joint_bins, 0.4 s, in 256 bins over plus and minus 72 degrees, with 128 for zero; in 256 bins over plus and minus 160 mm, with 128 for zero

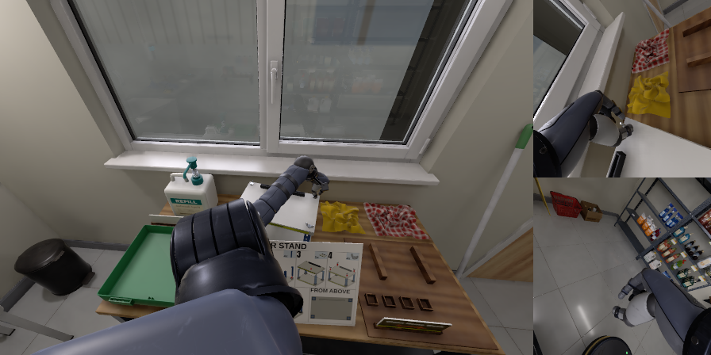R joints 88 10 -100 71 70 -110 142, 589 -107 339, 0 -1 -100, 13 -99 1, 7, tips 15 31 125, 16 62 125, 6 44 75, -9 41 66, -21 39 59. L joints 8 37 28 78 35 -67 -21, 486 619 218, -2 10 -100, -98 -22 -1, 5, tips 22 -37 124, 14 -69 127, 6 -44 74, -10 -40 66, -22 -39 60. Torso joints 866. Base. Head 72 39. Camera 78 78 829, 24 74 -63, 95 -31 0

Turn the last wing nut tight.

128 128 128 127 128 128 128 18 128 128 128 128 128 128 128 128 128 128 128 128 128 128 128 129 128 128 127 128 127 129 11 124 129 128 129 134 127 128 128 128 128 128 128 128 128 128 128 128 128 128 128 128
